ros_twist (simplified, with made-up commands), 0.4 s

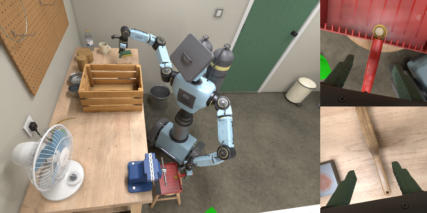R 71 -707 989, 18 -17 -97, -66 -75 0, 65. L 310 255 385, 6 -5 -100, -70 -72 0, 70. Camera 1022 337 1851, -59 -35 -73, -60 79 11

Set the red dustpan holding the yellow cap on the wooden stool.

right_twist: {linear: {x: 0.000, y: 0.000, z: 0.000}, angular: {x: 0.00, y: 0.00, z: 0.00}}
right_gripper: {position: 0.065}
left_twist: {linear: {x: -0.045, y: 0.046, z: 0.148}, angular: {x: 0.00, y: 0.00, z: 0.00}}
left_gripper: {position: 0.070}
